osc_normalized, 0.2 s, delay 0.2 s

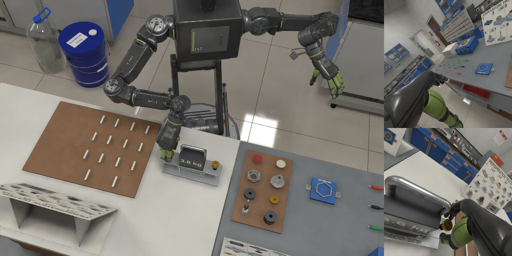R 521 -211 99, 0 0 -100, 81 -58 0, 38, tips 14 20 124, 24 72 125, 6 74 125, -10 41 60, -21 39 54. L 400 421 270, 22 13 -97, -83 -49 -26, 96, tips 15 12 123, 21 -106 124, 4 -106 125, -13 -107 122, -28 -104 102. Base. Camera 1348 -260 1510, -55 9 -83, 13 99 2

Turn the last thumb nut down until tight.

[-0.002, -0.008, 0.000, 0.004, 0.003, 0.196, 0.25, 0.000, 0.000, 0.000, 0.000, 0.000, 0.000, 0.000, 0.000, 0.000, 0.000, 0.002, 0.006, -0.002, -0.005, 0.010, 0.000, 0.000, 0.000, 0.000, 0.000, 0.000, -1.00, 0.000, 0.000, 0.000, 0.000, 0.000, 0.000, 0.000, 0.000, 0.000, 0.000, 0.000, 0.000, 0.000, 0.000, 0.000, 0.000, 0.000, 0.000]
